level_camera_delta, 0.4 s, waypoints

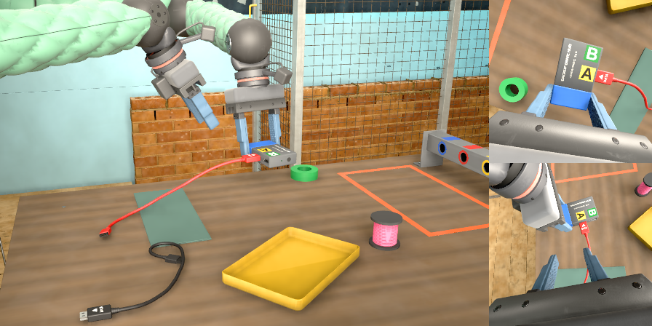R -72 235 983, 47 86 22, 43 -1 -90, 46. L 31 307 1035, 11 97 -21, -88 0 -48, 60. Camera 403, 0 31 95, 100 0 0

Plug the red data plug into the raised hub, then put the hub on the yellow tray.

R422455470500499500512 L507505413500487500490
